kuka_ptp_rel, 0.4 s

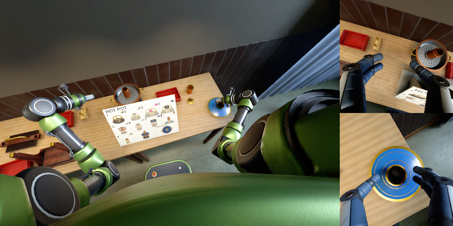R joints 46 9 85 45 -93 59, 492 -503 81, 36 -14 -92, -36 -93 0, 72, tips 0 -45 146, 12 44 147, -12 44 147. L joints 27 7 127 48 -102 89, 542 351 322, 55 15 -82, 27 -96 0, 58, tips 0 38 146, 12 -37 147, -12 -37 147. Torso joints 722. Base. Camera 94 -14 907, 43 -10 -90, -22 -98 0

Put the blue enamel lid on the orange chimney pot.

R: PTP_REL {A1 -0.18, A2 -0.16, A3 0.25, A4 0.00, A5 0.07, A6 0.19}
R: GRIP(72.3)
L: GRIP(57.7)
